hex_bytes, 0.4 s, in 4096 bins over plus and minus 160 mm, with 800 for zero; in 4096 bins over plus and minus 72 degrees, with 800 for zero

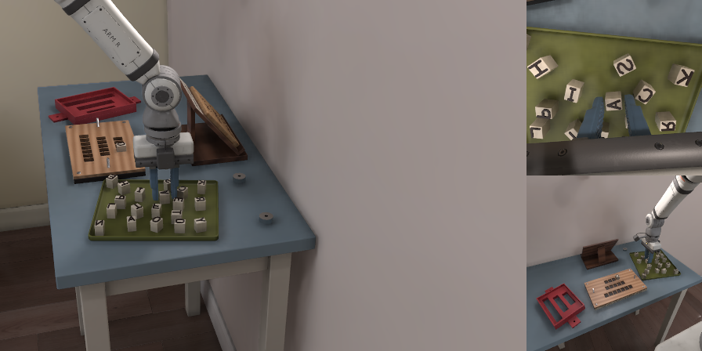R -165 708 1160, 0 100 0, 97 0 24, 26. Base. Camera 1596, 2 49 87, 100 -5 0

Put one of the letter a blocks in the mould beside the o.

7FF7F97F7800800800E4A800800800
